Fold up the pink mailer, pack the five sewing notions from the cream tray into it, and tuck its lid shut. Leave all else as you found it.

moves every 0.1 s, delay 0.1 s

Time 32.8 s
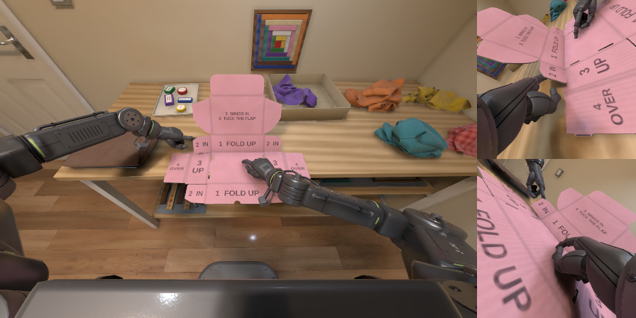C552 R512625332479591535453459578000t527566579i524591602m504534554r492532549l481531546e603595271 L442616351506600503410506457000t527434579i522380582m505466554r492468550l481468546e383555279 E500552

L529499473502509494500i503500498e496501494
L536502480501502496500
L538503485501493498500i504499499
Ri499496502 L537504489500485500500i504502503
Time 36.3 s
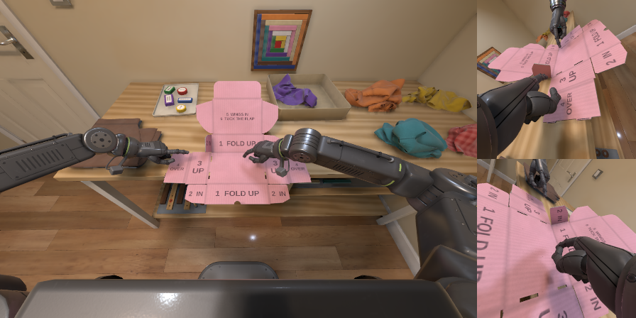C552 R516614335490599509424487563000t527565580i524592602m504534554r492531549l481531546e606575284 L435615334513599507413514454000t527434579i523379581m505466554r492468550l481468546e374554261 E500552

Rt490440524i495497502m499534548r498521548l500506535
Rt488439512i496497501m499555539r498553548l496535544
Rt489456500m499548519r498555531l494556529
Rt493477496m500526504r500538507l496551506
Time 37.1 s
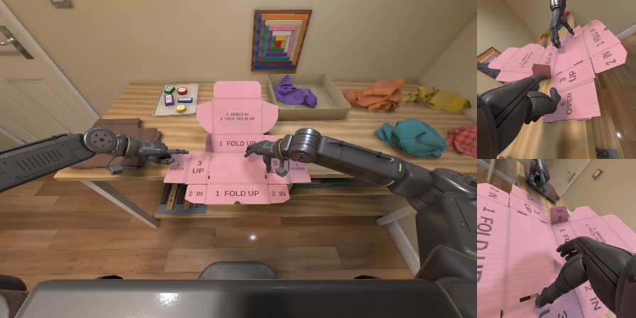C552 R516614335490599509424487563081t512490603i518589604m503589605r490588603l477586587e606575284 L435615334513599507413514454000t527434579i523379581m505466554r492468550l481468546e374554261 E500552

B477501500
L500498497 B462502500
B458503501
B464502501
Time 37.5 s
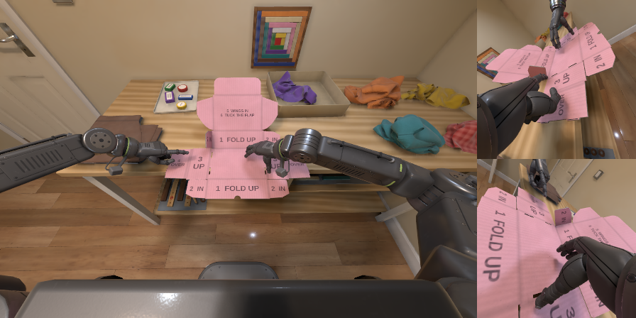C552 R516613334490599509424487563081t512489603i518589604m503590605r490590603l477586587e606575280 L435614333513599506413514454000t527434579i523379581m505466554r492468550l481468546e373553256 E500552

B479501500
hold
hold
hold
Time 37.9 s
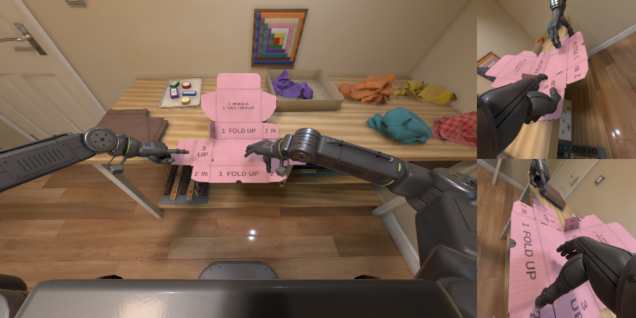C552 R516614336490599509424487564081t512489603i518589604m503590605r490590603l477586587e606575285 L435615335513599507413514454000t527434579i523379581m505466554r492468550l481468546e374554262 E500552

hold
hold
hold
hold
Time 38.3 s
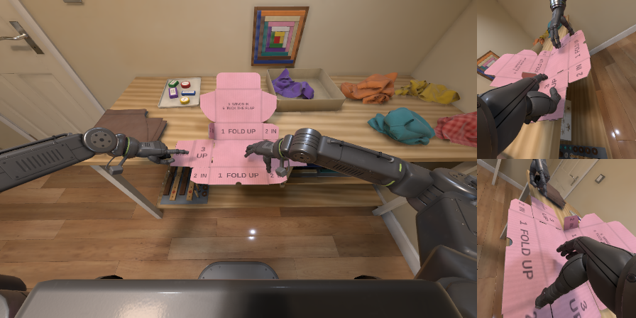C552 R516613335490599509424486563081t512489603i518589604m503590605r490590603l477586587e606575284 L435614335513599507413514454000t527434579i523379581m505466554r492468550l481468546e374554261 E500552

hold
hold
hold
R496499508499493499500 L517499483500498500500
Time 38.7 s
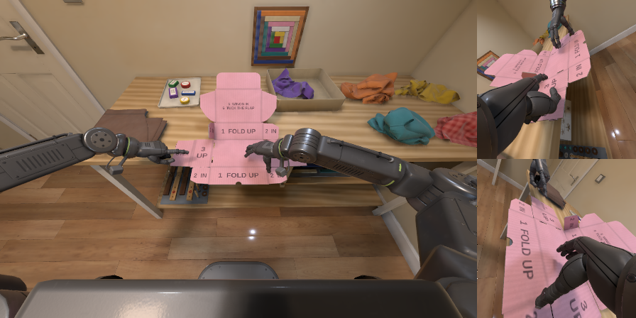C552 R516614335490599509424487563081t512489603i518589604m503590605r490590603l477586587e606575284 L435615335513599506413514454000t527434579i523379581m505466554r492468550l481468546e374554260 E500552

R491500518498486497500 L533500468499496500500
R487500526498480496500 L547501456498495499500
R485499528498478496500 L551501454498494499500
R485498528498478496500 L553504455498493497500
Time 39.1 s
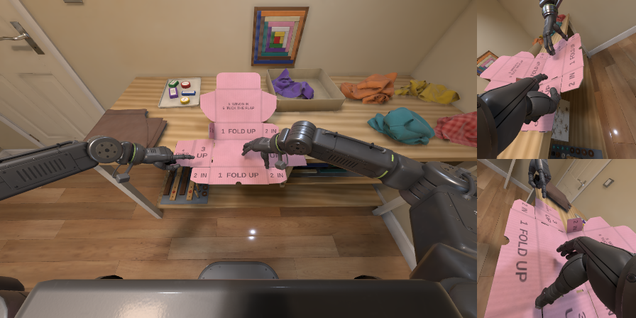C552 R513614341492600505415491551081t512489603i518589604m503590605r490590603l477586587e600573291 L445615325512599506415513450000t527434579i523379581m505466554r492468550l481468546e373553258 E500552

R484498528498478496500 L554506457498492496500
R485498528499478496500 L555511460498490493500
R485498527499479496500 L555515462500489490500
R486499524500481497500 L554521466502489487500
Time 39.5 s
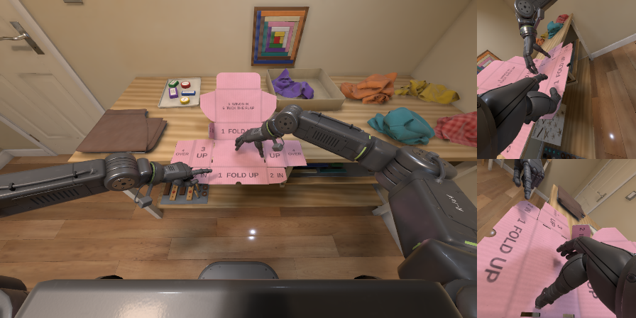C552 R508614351496600501404496528081t512489603i518589604m503590605r490590603l477586587e588572300 L463618311516599505420516441000t527434579i523379581m505466554r492468550l481468546e375558262 E500552

R488499520500483497500 L551525471503489484500
R491499514500487498500 L544530481505490482500
R494499509501491498500 L537535490507491481500
R497501504 L530541496509492480500
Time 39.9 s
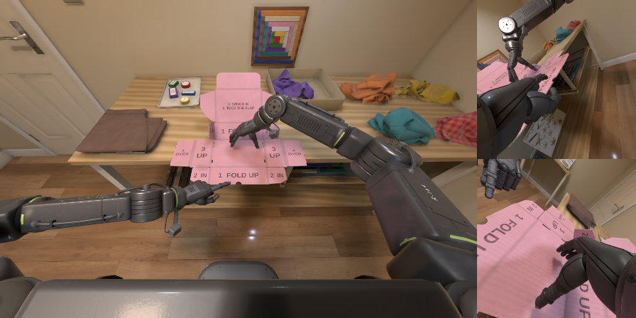C552 R504614357499600499400499509081t512489603i518589604m503590605r490590603l477586587e578571304 L480626302532594511432531433000t527434579i523379581m505466554r492468550l481468546e380576264 E500552

R500505501 L523544499510493480500
R501510499 L514534498507495486500e515545471
R501513499 L506521498
R501516500
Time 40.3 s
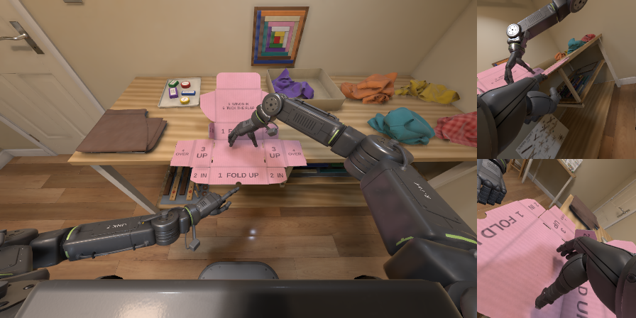C552 R504616358500600500400500507081t512489603i518589604m503590605r490590603l477586587e577572305 L488638302549584522445549432000t527434579i523379581m505466554r492468550l481468546e385592256 E500552

R500518500
R500513499
R501509498
hold
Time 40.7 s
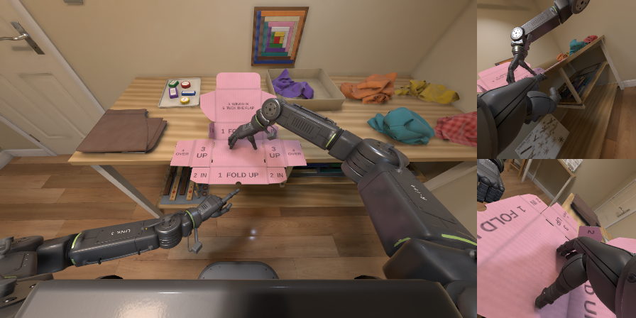C552 R503619359499600501400498507081t512489603i518589604m503590604r490590603l477586587e576574305 L488640303549584523446550433000t527434579i523379581m505466554r492468550l481468546e385593256 E500552

Rt501500500 L499500501
Rm500500502
hold
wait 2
R500508499m500500502l499502499 L500500501
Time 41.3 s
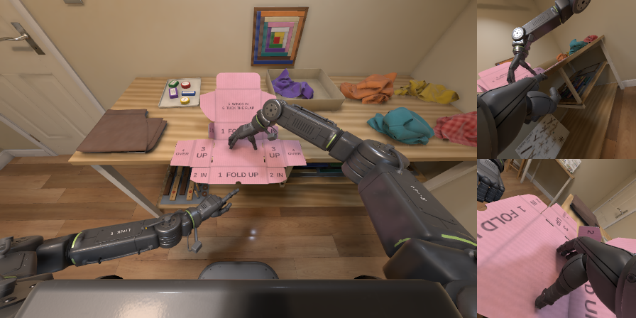C552 R503619359498600501400498507081t512489603i518589604m504590605r490590603l477586587e577574305 L488640303549584523446550433000t527434579i523379581m505466554r492468550l481468546e385592256 E500552

hold
L500500501
Rt501501500
hold
Rm499501502
hold
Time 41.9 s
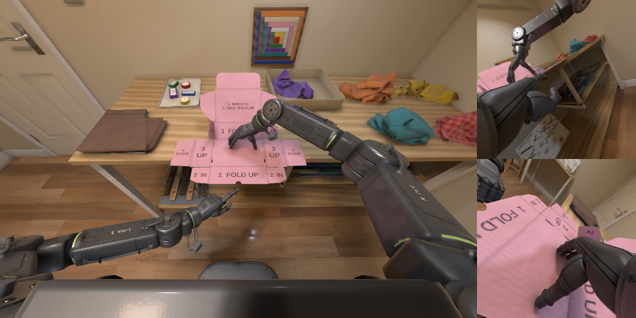C552 R503619359497600501400497507081t513489603i518589604m504589605r490590603l476588586e577574305 L488640303549584523446550433000t527434579i523379581m505466554r492468550l481468546e385592256 E500552

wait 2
Rt501501500
hold
Rt501502500
Rt501502500
Rt501503500
Rt500503501
Rm498501501 Le501504494
hold
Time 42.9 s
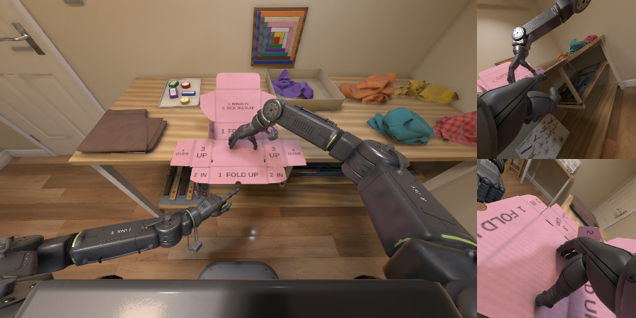C552 R503619359497600501400497507081t514491603i518589604m504590606r490590603l476588586e577574305 L488640303549584523446550433000t527434579i523379581m505466554r492468550l481468546e385593256 E500552

Le502506490
Rt500502500m499501500
hold
hold
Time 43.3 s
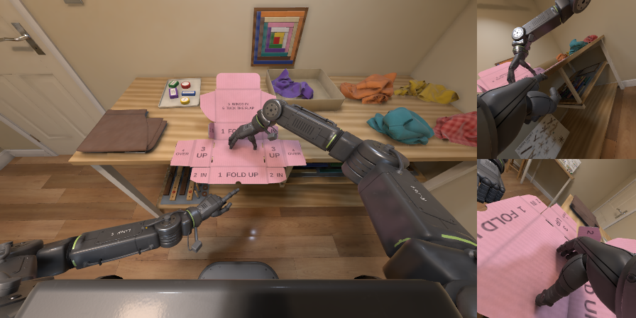C552 R503619359497600501400497507081t513491603i518589604m503590605r490590603l476588586e576574305 L488640303549584523446550433000t527434579i523379581m505466554r492468550l481468546e386594254 E500552

Rt500503501
hold
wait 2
L509500512501500499500
Rt499503500 L517501522
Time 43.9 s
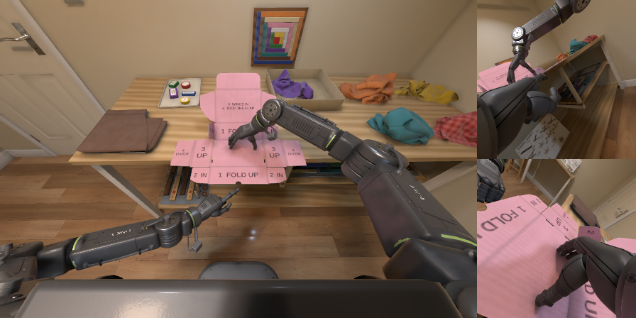C552 R503619359498600501400498507081t513491603i518589604m503590605r490590603l476588586e576574305 L488640304549584523446550433000t527434579i523379581m505466554r492468550l481468546e386595254 E500552

Rm499501502 L520501527501500499500
L517499523
Rt499503501 L510493515
L505486509499500499500
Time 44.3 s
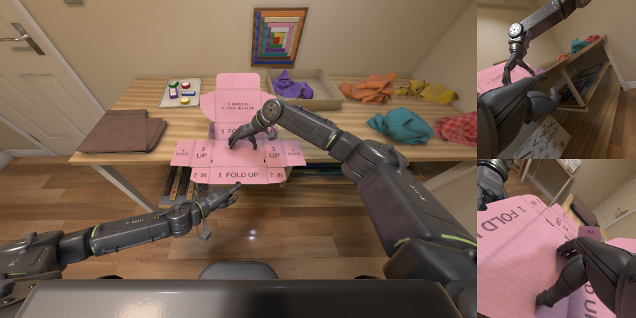C552 R503619359498600501400498507081t513492603i518589604m504590605r490590603l476588586e576574305 L494640312550583524446551433000t527434579i523380581m505466554r492468550l481468546e391598261 E500552

L501476505497500499500
L500467504493501499500
L499462509490502500500i500497497
Rt499502500 L498459516487503501500i499495494e492454539
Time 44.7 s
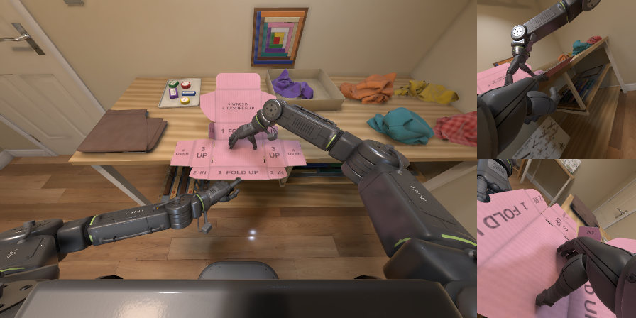C552 R503619359498600501400497507081t513492603i518589604m503589605r490590603l476588586e577574305 L495631313551584518446547430000t527434579i522382585m505466554r492468550l481468546e389591268 E500552

L496462522485504504500i500492490e496443546
L495466527483505508500i498493491
Rt501502500 L494474532484506510500i497495494
Rt502502501 L493481536485507512500i497495494
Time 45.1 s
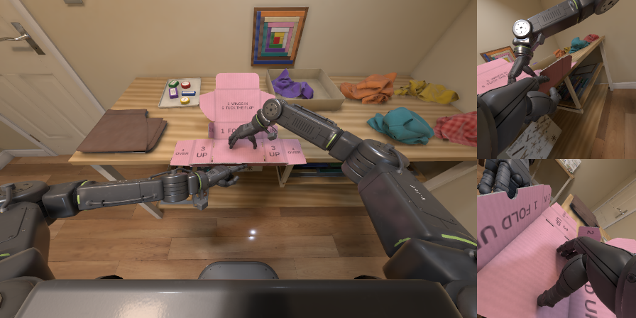C552 R503619359498600501400498507081t511493603i518589604m502590605r490590603l476588586e577574305 L493620320545589499439530427000t527434579i523384587m505466554r492468550l481468546e389571283 E500552

Rt503502501 L493489539486507513500i496494493
L493495540486506514500i496494493
Rt504502500 L492501538486505515500i495494492e538444534
Rt504501500m502500500 L493504531488504514500i495493490e533466525
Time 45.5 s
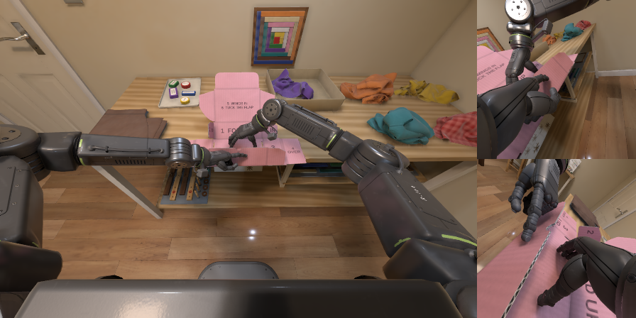C552 R503619359498600502400498507081t511493603i518589604m502590605r490590603l476588586e577574305 L491618331530594482430509430000t527434579i523380582m505466554r492468550l481468546e399549297 E500552

Rt505501500 L494497511496503510500i494493490
L495490492504501506500i490495493
Rm503499501 L492486476510502507500i488499500
Rt505501500 L486487468512505509500i488504505
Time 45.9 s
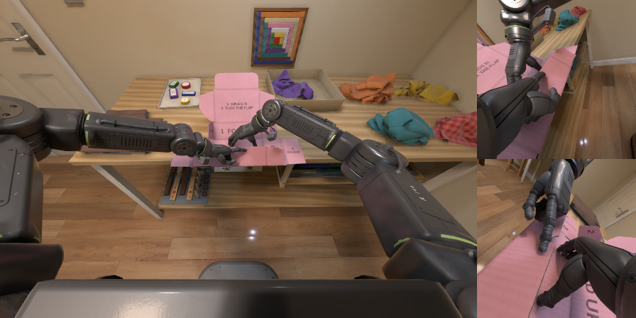C552 R503620359498600501400498507081t512492603i518589604m503591604r490590603l476588586e576574304 L489617331521596482426503432002t527434579i520374573m505466554r492468550l481468546e401542297 E500552

Rt505501501 L477493466513508510500i493505507
Rm502498502 L470500470513510510500i500509511
L462507476512512509500i508512513e470503472
Rm503498502 L455510482510514507500i511508509e466509465
